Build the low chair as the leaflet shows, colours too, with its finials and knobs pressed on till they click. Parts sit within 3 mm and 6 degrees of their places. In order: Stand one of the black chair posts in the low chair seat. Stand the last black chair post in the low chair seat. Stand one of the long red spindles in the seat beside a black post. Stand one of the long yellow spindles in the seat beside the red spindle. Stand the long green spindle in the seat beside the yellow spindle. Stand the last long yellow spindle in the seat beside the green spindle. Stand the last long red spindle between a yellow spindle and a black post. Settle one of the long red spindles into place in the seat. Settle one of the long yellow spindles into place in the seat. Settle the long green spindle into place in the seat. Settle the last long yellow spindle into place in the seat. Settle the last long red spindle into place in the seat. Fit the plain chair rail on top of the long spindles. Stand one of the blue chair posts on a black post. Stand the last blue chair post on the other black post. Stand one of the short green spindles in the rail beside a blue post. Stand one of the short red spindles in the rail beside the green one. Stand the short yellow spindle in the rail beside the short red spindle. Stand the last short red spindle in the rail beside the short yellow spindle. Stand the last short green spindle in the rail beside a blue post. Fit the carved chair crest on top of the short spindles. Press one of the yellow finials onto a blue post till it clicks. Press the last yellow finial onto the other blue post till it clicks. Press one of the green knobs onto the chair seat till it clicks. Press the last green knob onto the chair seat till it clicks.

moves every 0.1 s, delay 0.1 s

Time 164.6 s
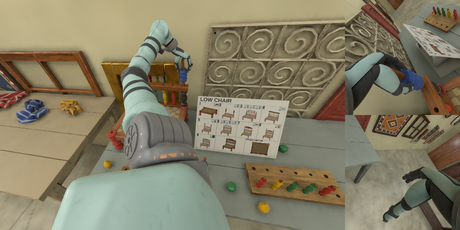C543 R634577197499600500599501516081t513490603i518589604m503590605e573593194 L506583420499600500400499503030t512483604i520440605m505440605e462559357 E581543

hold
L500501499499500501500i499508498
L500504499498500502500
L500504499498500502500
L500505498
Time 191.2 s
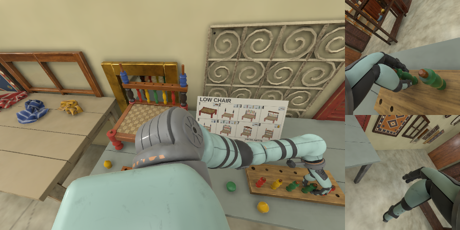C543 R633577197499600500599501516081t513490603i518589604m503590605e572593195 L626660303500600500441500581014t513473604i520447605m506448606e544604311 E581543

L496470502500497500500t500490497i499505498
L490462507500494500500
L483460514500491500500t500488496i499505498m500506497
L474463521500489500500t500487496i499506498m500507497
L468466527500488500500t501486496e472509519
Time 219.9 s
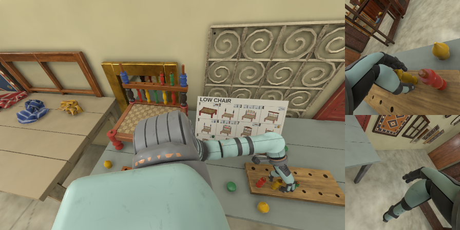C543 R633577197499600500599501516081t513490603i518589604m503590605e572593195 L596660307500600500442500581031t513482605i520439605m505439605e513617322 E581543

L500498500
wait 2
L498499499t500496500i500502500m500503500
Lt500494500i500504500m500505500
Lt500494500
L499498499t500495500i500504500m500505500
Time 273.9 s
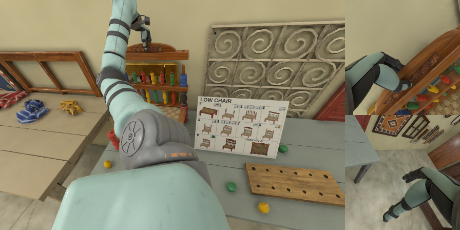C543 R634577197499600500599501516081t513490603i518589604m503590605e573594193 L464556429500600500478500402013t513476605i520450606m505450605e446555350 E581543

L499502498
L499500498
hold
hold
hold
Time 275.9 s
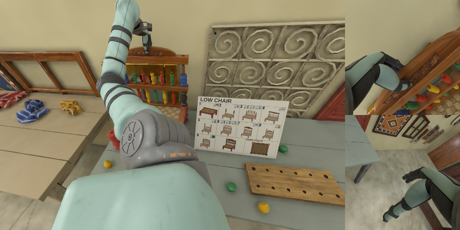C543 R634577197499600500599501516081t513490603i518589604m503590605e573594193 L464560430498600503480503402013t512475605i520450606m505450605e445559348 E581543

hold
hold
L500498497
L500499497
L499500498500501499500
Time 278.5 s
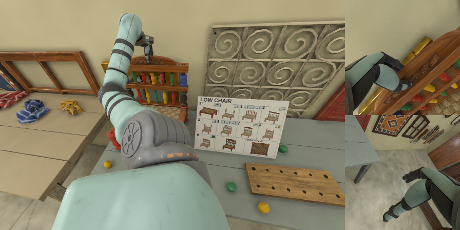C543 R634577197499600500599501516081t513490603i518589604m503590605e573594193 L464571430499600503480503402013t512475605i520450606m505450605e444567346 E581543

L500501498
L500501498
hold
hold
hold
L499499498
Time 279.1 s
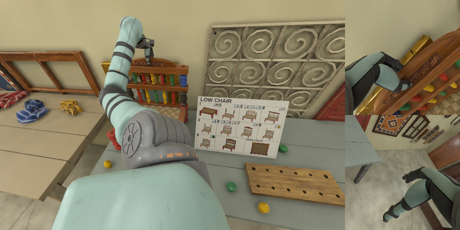C543 R634577197499600500599501516081t513490603i518589604m503590605e573594193 L464573430499600503480503402013t512475605i520450606m505450605e444568345 E581543

L499501498
L499502498
L499501498
hold
hold
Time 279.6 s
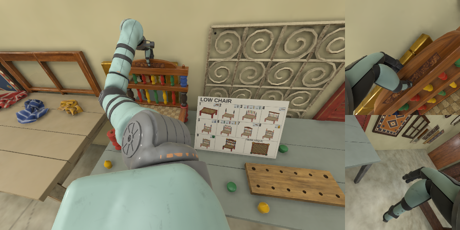C543 R634577197499600500599501516081t513490603i518589604m503590605e573594194 L464575430499600503480503402013t512475605i520450606m505450605e444569345 E581543

L499499498t501491497i499505498m500504498
Lt500501500i500501500m500501500
L499498499i500499500m500499500
Lt500501500i500498500m500498500
Lt500501500i500497500m500497500
L499496498t500502500i500497500m500497500
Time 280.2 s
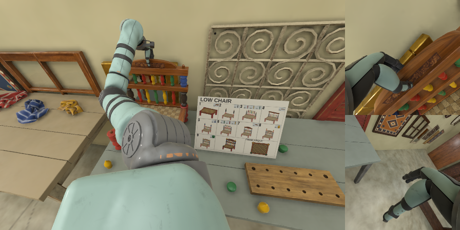C543 R634577197499600500599501516081t513490603i518589604m503590605e573594194 L464575430499600503480503402017t512477605i520448606m505448605e444569345 E581543

L499486498t500508500i500490500m500492500
L500474498t500512500i500486499m500487500
L500463498t500514500i500484499m500484500e505478509
L501456497501501500500t500509500m500489500
L510459488501505500500i500495500
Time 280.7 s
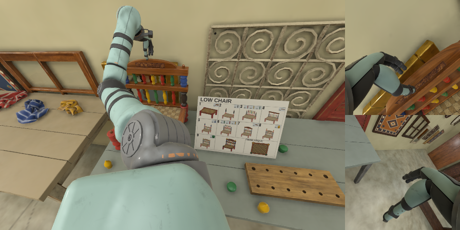C543 R634577197499600500599501516081t513490603i518589604m503590605e573594194 L464563430499600503480503402044t512490605i520432605m505433606e444563347 E581543

L520469477500510500500
L529488470500512500500
L537506467500514500500
L541515467499515500500
L542518469499516500500
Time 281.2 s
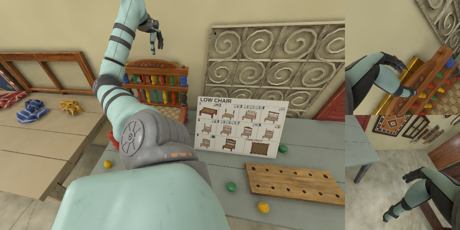C543 R634577197499600500599501516081t513490603i518589604m503590605e573594194 L479556417499600504460504408050t512492605i520430605m505430605e443560347 E581543

L543518472499518500500e505518500
L545518474499519500500
L545518475499519499500
L544517475499520499500
L542516475499520500500
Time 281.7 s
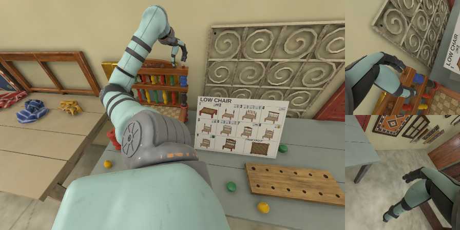C543 R634577197499600500599501516081t513490603i518589604m503590605e573594194 L503566403500600504432503427050t512492605i520430605m505430605e444568347 E581543

L541516475499520500500e516512507
L540516475499519499500e518514507
L539515474499519499500
L537515472499520499500
L533514472499518499500
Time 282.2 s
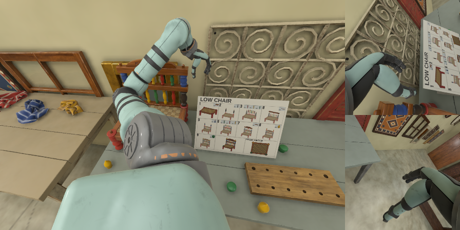C543 R634577197499600500599501516081t513490603i518589604m503590605e573593194 L526575390500600503410501456050t512492605i520430605m505430605e452573350 E581543

L520508482500511500500
L507501493
hold
L499499498
L501500496499502499500
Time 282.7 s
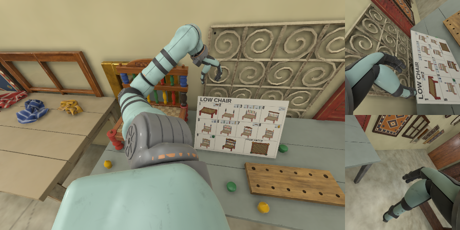C543 R634577197499600500599501516081t513490603i518589604m503590605e573593194 L533578384500600503405501468050t512492605i520430605m505430605e456575351 E581543

L513505484499509499500
L526511471500515500500e514510503
L531514463500518500500e519511504
L531514460500519500500
L529513457500519500500
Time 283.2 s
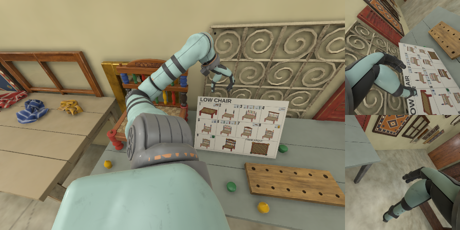C543 R634577197499600500599501516081t513490603i518589604m503590605e573594194 L545584371501600502400501491050t512492605i520430605m505430605e461578353 E581543

L527513455499519500500
L526513453499519500500e522509504
L525513452499518499500
L523513451499517499500
L522512450499517500500e527508503
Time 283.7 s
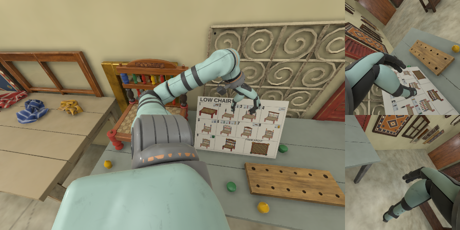C543 R634577197499600500599501516081t513490603i518589604m503590605e573594194 L560593347501600501403500525050t512492605i520430605m505430605e472581355 E581543

L521513450500516500500
L520515450500515499500
L518517451499515499500e532514496
L517519452499515500500e534519492
L516523453499515500500e533523488
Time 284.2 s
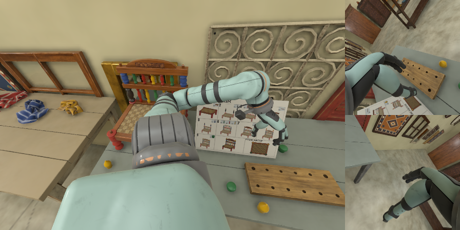C543 R633577197499600500599501516081t513490603i518589604m503590605e572594194 L571602321501600501415500552050t512492605i520430605m505430605e487585356 E581543

L515527454499515500500e530526483
L513532457499514500500e526529478
L511536460500514499500e520531475
L507541466500514499500e512531473
L504544472500513500500e505529473
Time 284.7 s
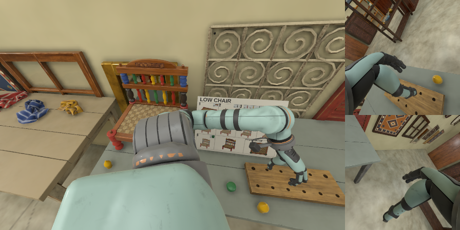C543 R633577197499600500599501516081t513490603i518589604m503590605e572593195 L579620298501600501432500574050t512492605i520430605m505430605e502599347 E581543

L501547479499513500500e499526473
L498550484499513500500
L497547489500511500500
L497542494501509499500
L498533497501507499500
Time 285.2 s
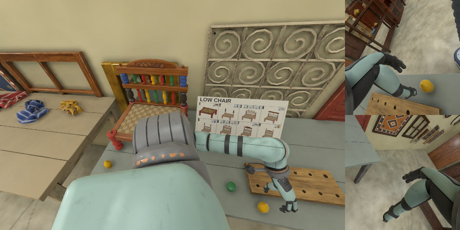C543 R633577197499600500599501516081t513490603i518589604m503590605e572594195 L579647289500600500451500587050t512492605i520430605m505430605e502612334 E581543

L498525498500505500500e500508488
L499513499500503500500
hold
hold
hold
hold
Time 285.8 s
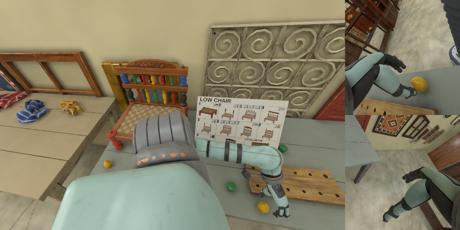C543 R633577197499600500599501516081t513490603i518589604m503590605e572594195 L579656289500600500457500590050t512492605i520430605m505430605e501616329 E581543

hold
L500499501
hold
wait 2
L499506500
L498514501500499500500
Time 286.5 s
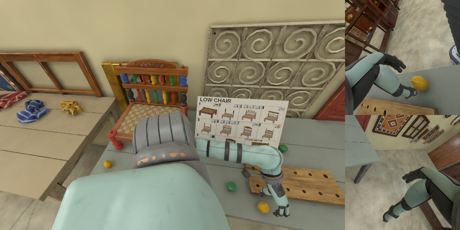C543 R633577197499600500599501516081t513490603i518589604m503590605e572594195 L579657289500600500457500590050t512492605i520430605m505430605e502616329 E581543

L498518500
L499519500
L500516500
L500510499
L499504499
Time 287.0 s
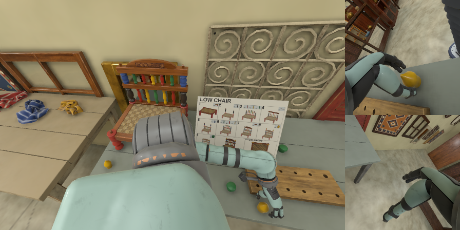C543 R633577197499600500599501516081t513490603i518589604m503590605e572594195 L579666290500600500457500590050t512492605i520430605m505430605e501618326 E581543

hold
hold
hold
Lt501496500i500505500m500505500
hold
Lt500496500m500505500
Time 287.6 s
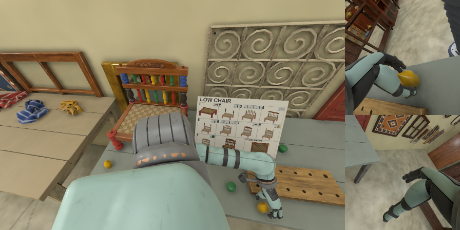C543 R633577197499600500599501516081t513490603i518589604m503590605e572594195 L579668289500600500457500590047t512491605i520432605m505432606e500618325 E581543

Lt500496500i500505500m500505500
Lt500496500i500505500m500505500
Lt500496500i500505500m500505500
Lt500496500i500506500m500506500
Lt500495500i500506500m500506500
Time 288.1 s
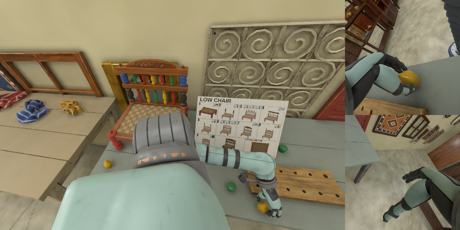C543 R633577197499600500599501516081t513490603i518589604m503590605e572594195 L579668289500600500457500590034t513485605i520439605m505439606e500618325 E581543

Lt500498500i500506500m500503500
Lt500496499i500502499m500502499
Lt501489498i499503499m500504498
Lt501482496i499506498m500507497
L499493500t501482496i499507498m500508497
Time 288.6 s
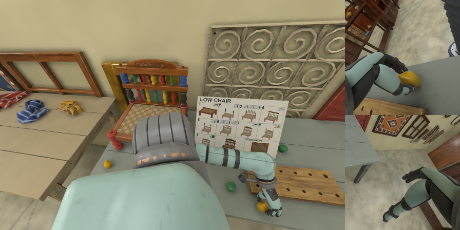C543 R633577197499600500599501516081t513490603i518589604m503590605e572594195 L579668290500600500457500590030t513484605i520442605m505442605e500618325 E581543

L498482502500499500500t501482496i499509498m500509497
L495474508500497500500e494495510
L489470518500495500500m499509497
L483469527500493500500
L480469534500492500500
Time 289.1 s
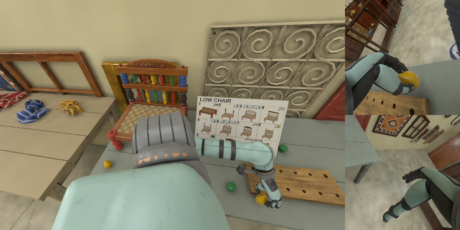C543 R633577197499600500599501516081t513490603i518589604m503590605e572593195 L576656295500600500451500587028t513483604i520443605m505442605e497615330 E581543

L479469537500492500500e474481523
L479469537500491501500e474480521
L479469537500491501500e473477520
L478469537500490500500e472475518
L478469537500489500500e472475516
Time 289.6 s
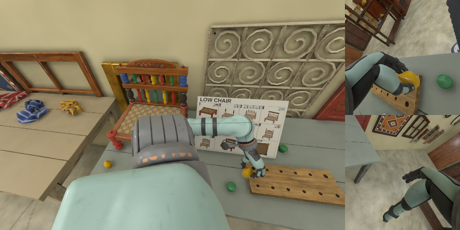C543 R633577197499600500599501516081t513490603i518589604m503590605e572594194 L565640316500600500437500578028t513483604i520443605m505442605e482605342 E581543

L479470537500489500500e473475513
L479469537500489500500e474474510
L479469537500489501500e474475508
L478469536500489501500e476477505
L479469537500488500500
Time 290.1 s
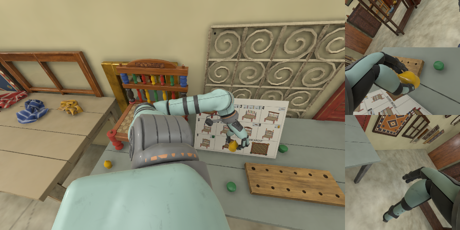C543 R634577197499600500599501516081t513490603i518589604m503590605e573593194 L553623336500600500422500563028t513483604i520443605m505442605e466590349 E581543

L479469538501488500500
L478469537501488500500
L478469537500487500500
L478469537500487501500
L479469538500488501500e488484500
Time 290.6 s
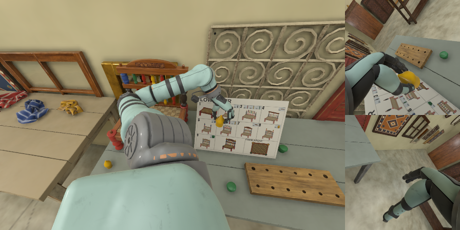C543 R634577197499600500599501516081t513490603i518589604m503590605e573594194 L541607357501600500410501543028t513483604i520443605m505442605e454579349 E581543

L479469538500488500500
L478469537501488500500
L478469537501488500500
L478469538500488500500
L478469538500488500500
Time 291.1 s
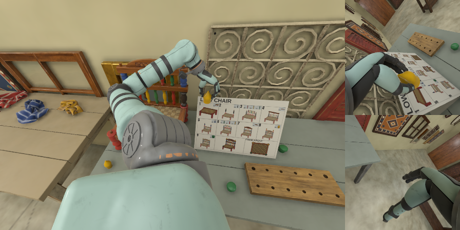C543 R634577197499600500599501516081t513490603i518589604m503590605e573594194 L530590378501600500403501522028t513483604i520443605m505442605e449569349 E581543

L478469537501489501500
L478469537501489501500
L478469537500489500500
L477469538500490500500
L477468538501490500500
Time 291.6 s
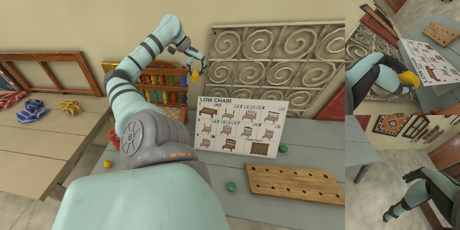C543 R634577197499600500599501516081t513490603i518589604m503590605e573594194 L518574398501600499400501503028t513483604i520443605m505442605e449558352 E581543

L478468537501491500500e518483510
L479473535501492501500e523487511
L480480533501493501500
L484492525501494500500
L490508513
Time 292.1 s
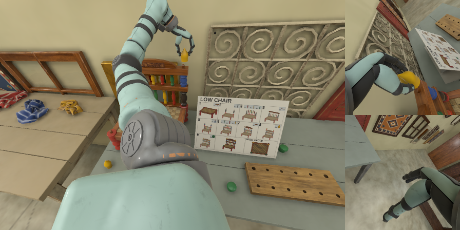C543 R634577197499600500599501516081t513490603i518589604m503590605e573593194 L508560418501600499401501488028t513483604i520443605m505442605e459548357 E581543

L495513504501498501500
L497507500
L498501499
hold
hold
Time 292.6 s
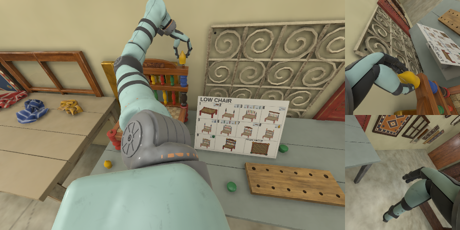C543 R634577197499600500599501516081t513490603i518589604m503590605e573593194 L506565420500600500401500486028t513483604i520443605m505442605e460549357 E581543

hold
hold
L498498498
L498498497
hold
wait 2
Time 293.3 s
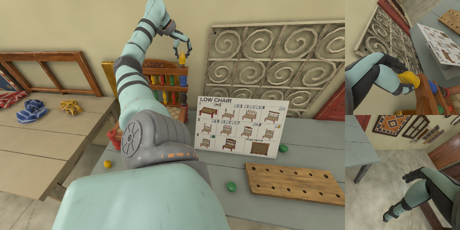C543 R634577197499600500599501516081t513490603i518589604m503590605e573593194 L506565420500600500401500486028t513483604i520443605m505442605e459549357 E581543

L501500500499500499500
L503503501498500499500
L502505500
L500505499
L498504498
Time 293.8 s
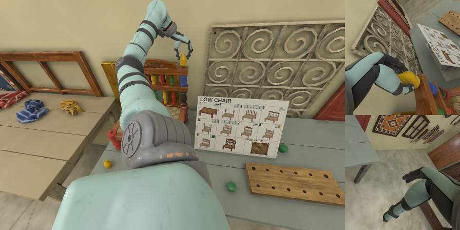C543 R634577197499600500599501516081t513490603i518589604m503590605e573593194 L507567420501600498401501486028t513483604i520443605m505442605e460550357 E581543

L498504498
L499503498
L500503498
L499503499
L499502499
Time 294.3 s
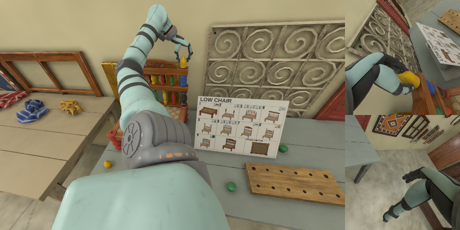C543 R634577197499600500599501516081t513490603i518589604m503590605e573593194 L507570420501600498401501486028t513483604i520443605m505442605e460552357 E581543

L499501498
hold
hold
hold
Lt502478495i499511497m500510497
Lt503467488i498516494m500515494
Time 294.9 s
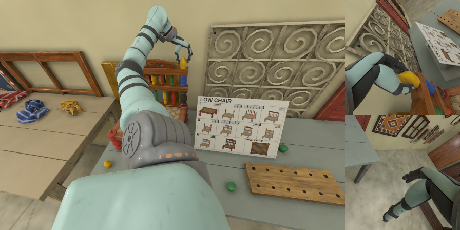C543 R634577197499600500599501516081t513490603i518589604m503590605e573593194 L507571420501600499401501486028t513483604i520443605m505442605e459552357 E581543

L499500499t504463485i497519493m500518492
L499502500t504462484i497519493m499519492
L499505500
L499507501
L499508502
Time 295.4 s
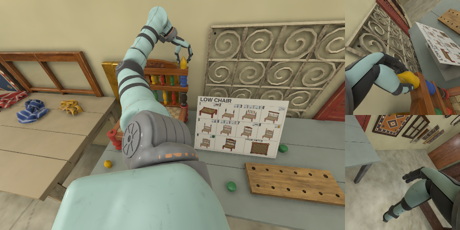C543 R634577197499600500599501516081t513490603i518589604m503590605e573593195 L507571421501600499401501486027t512482604i520443605m505442605e460553358 E581543

L499509502
hold
hold
L499506502
L498502501
L499500500
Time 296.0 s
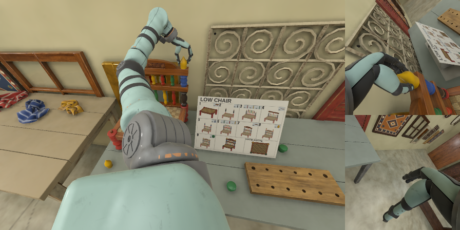C543 R634577197499600500599501516081t513490603i518589604m503590605e573594195 L507571421501600499401501486027t512482604i520444605m504442605e460553359 E581543

L499497499
L498496498
L499495498
L499495498
hold
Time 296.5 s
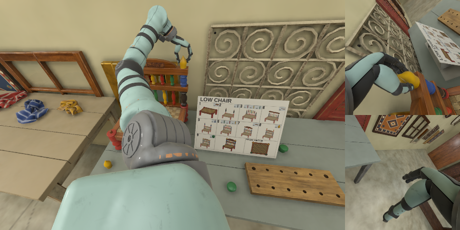C543 R634577197499600500599501516081t513490603i518589604m503590605e573593194 L507571420501600498401500486027t512482604i520443605m504442606e459552357 E581543

hold
hold
L499499497t503471490i499514496m500515494
L499500497t501490498i500505499m500505498
Lt500501500i500499500m500499500
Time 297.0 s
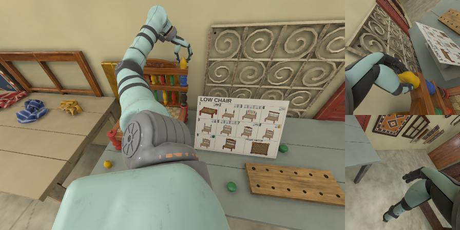C543 R634577197499600500599501516081t513490603i518589604m503590605e573593194 L507571420501600498401501486027t512482604i520443605m504442606e459552357 E581543

Lt500501500i499499500m500499500
Lt500501500i499498500m500498500
L499496498t500502500i500498500m500498500
L499487498t500505500i500494500m500495500
L498476498t501509500i500489500m500490500
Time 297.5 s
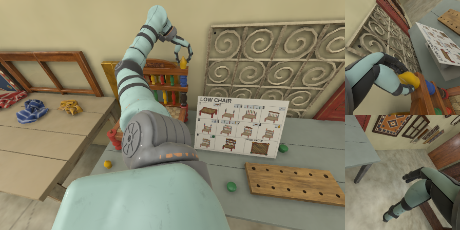C543 R634577197499600500599501516081t513490603i518589604m503590605e573593194 L507570420501600498401501486033t512485605i520440605m504439606e459552357 E581543

L497465496500499500500t501507500m501491500
L494461492500497500500t501504500
L483477480500496500500e484506493
L471499468500495500500e465526485
L467515463500493500500e457532478
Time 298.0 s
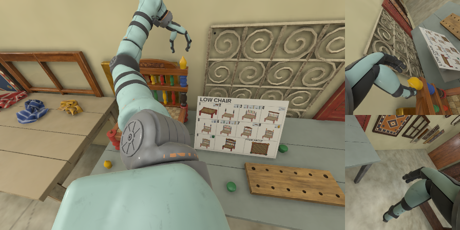C543 R634577197499600500599501516081t513490603i518589604m503590605e572594194 L502556414501600499402501481050t513493605i520430605m505430606e457548356 E581543

L470523461499493500500t500499500e458534473
L475526460499493500500e464533469
L477527459499493500500e466532464
L478526458499493500500e471532462
L478526457499493500500
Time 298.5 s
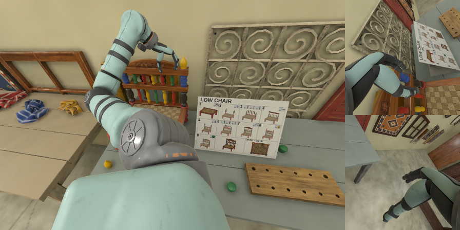C543 R634577197499600500599501516081t513490603i518589604m503590605e573594194 L488570393501600500406501467050t513492605i520430605m505430606e436566340 E581543

L477526458499493500500
L477526458499492500500
L476527459498492500500e486528451
L475528460498492500500
L474528462499491500500
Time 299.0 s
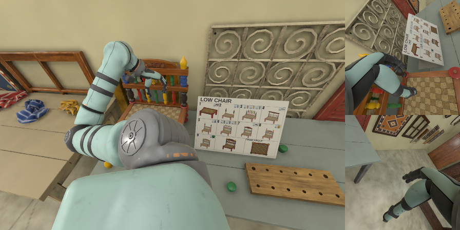C543 R634577197499600500599501516081t513490603i518589604m503590605e573594194 L475584371501600500412500453049t513492605i520430605m505430606e425582315 E581543

L472529464499491500500
L470530467499491500500e509527446
L467530470499490500500e515526449
L464531474499490500500e518522453
L462531479500490500500e524524463
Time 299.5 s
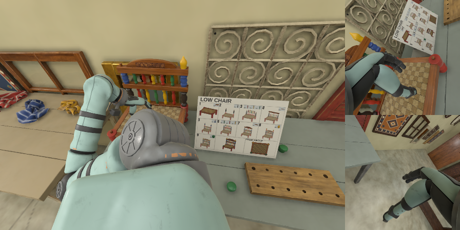C543 R634577197499600500599501516081t513490603i518589604m503590605e573594194 L458601354501600500422501437049t513492605i520430605m505430606e428597285 E581543

L461530483500490501500e531529478
L459531487499490501500e534530492
L458532490499490501500e533528504
L458532493499491501500e531525514
L457531494499491501500e527521522
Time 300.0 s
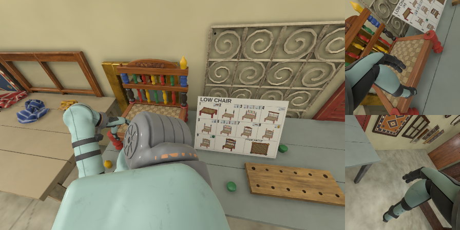C543 R634577197499600500599501516081t513490603i518589604m503590605e573593195 L436618346501600500436501424049t513492605i520430605m505430606e444611276 E581543

L457530495499491501500e519514521
L458531494499491501500e506505511
L458531493500492501500e498499503
L459533492500492501500e499500507
L463535492500493501500
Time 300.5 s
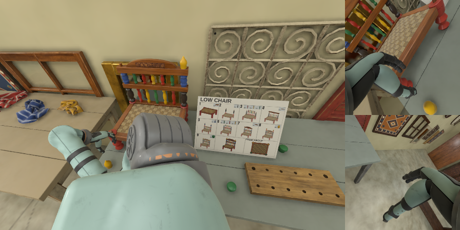C543 R634577197499600500599501516081t513490603i518589604m503590605e573594194 L412635343502600500449501414049t513492605i520430605m505430606e450617283 E581543

L473537493500494501500
L482537494500495502500e503502504
L490532496499496502500e503502500
L495524498499497501500e504502502
L498513499
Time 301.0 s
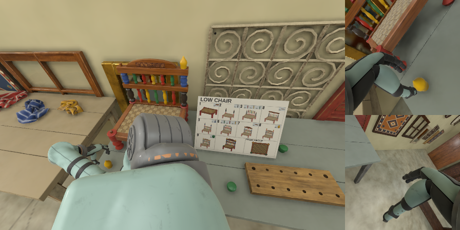C543 R634577197499600500599501516081t513490603i518589604m503590605e573593194 L401654340501600499458500409049t513492605i520430605m505430606e451617287 E581543

L500504499
L501500500500500501500
hold
L500500500
L500506500501500501500e500500497
